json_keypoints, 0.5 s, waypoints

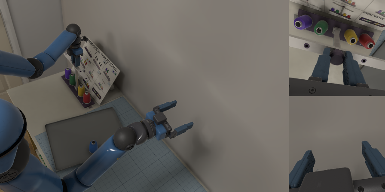R 614 -309 574, 98 -17 9, -17 -99 0, 94. L 589 465 246, 0 -1 -100, 11 -99 1, 27. Base. Camera 111 -554 1198, 52 45 -73, 77 -62 17
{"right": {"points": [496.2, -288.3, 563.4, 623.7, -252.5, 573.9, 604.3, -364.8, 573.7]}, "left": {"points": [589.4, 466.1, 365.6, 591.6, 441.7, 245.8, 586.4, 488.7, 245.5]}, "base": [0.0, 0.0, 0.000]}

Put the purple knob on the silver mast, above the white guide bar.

{"right": {"points": [496.1, -288.2, 563.4, 623.6, -252.4, 573.9, 604.2, -364.7, 573.8]}, "left": {"points": [588.7, 466.3, 358.4, 588.4, 446.9, 238.6, 588.3, 484.3, 238.3]}, "base": [0.0, 0.1, 0.000]}
